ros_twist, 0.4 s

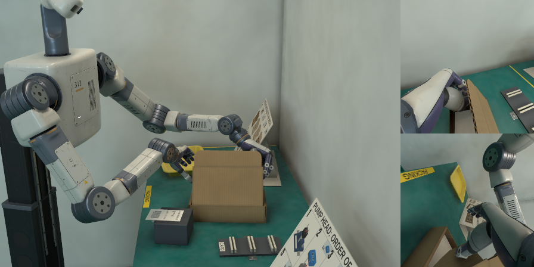R 378 257 142, 47 38 -79, -38 90 21, 96, tips 12 -6 124, 21 106 124, 4 106 125, -13 107 122, -28 104 102. L 647 264 151, 15 -56 -81, -96 -29 2, 0, tips 17 -39 123, 21 -51 126, 5 -52 124, -12 -52 120, -28 -49 109. Base. Camera 859 -1380 846, -24 92 -31, 97 25 -2

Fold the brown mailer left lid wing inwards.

right_twist: {linear: {x: -0.037, y: 0.006, z: 0.028}, angular: {x: 0.00, y: 0.00, z: -0.01}}
right_gripper: {position: 0.096}
right_thumb: {thumb_x: 0.009, thumb_y: -0.004, thumb_z: 0.002}
right_index: {index_x: 0.000, index_y: 0.000, index_z: 0.000}
right_middle: {middle_x: 0.000, middle_y: 0.000, middle_z: 0.000}
right_ring: {ring_x: 0.000, ring_y: 0.000, ring_z: 0.000}
right_little: {little_x: 0.000, little_y: 0.000, little_z: 0.000}
left_twist: {linear: {x: -0.008, y: 0.035, z: -0.040}, angular: {x: -0.47, y: -0.13, z: -0.01}}
left_gripper: {position: 0.000}
left_thumb: {thumb_x: 0.000, thumb_y: 0.000, thumb_z: 0.000}
left_index: {index_x: 0.000, index_y: 0.000, index_z: 0.000}
left_middle: {middle_x: 0.000, middle_y: 0.000, middle_z: 0.000}
left_ring: {ring_x: 0.000, ring_y: 0.000, ring_z: 0.000}
left_little: {little_x: 0.000, little_y: 0.000, little_z: 0.000}
cmd_vel: {linear: {x: 0.000, y: 0.000}, angular: {z: 0.000}}
